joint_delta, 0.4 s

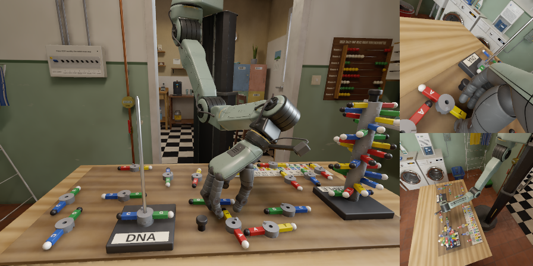R joints -72 33 70 -41 -106 88, 396 517 40, 5 -3 -100, 88 -46 5, 31, tips 19 31 149, 31 81 150, 8 81 150, -13 49 79. Torso joints 687. Base. Camera 742 772 342, -68 -69 -26, -72 70 1

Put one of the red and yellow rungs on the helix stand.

R500499483503514513487t500507500i500494500m500492500r500500499 B500500500
